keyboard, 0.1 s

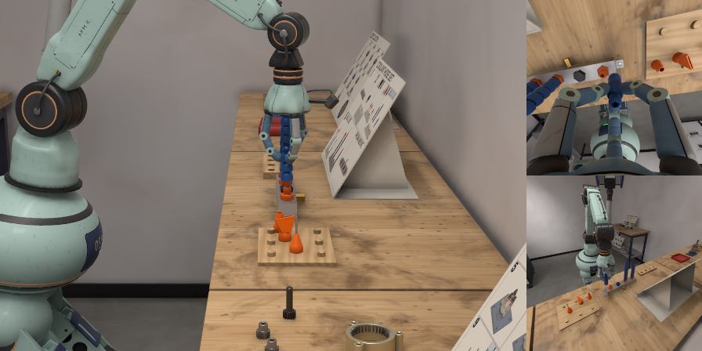R 49 414 1746, -1 100 0, -65 0 -76, 17, tips 0 -16 145, 15 9 145, -14 8 146. Base. Camera 1410, 0 25 97, 100 0 0

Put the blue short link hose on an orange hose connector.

> a2 f3 w7 z14
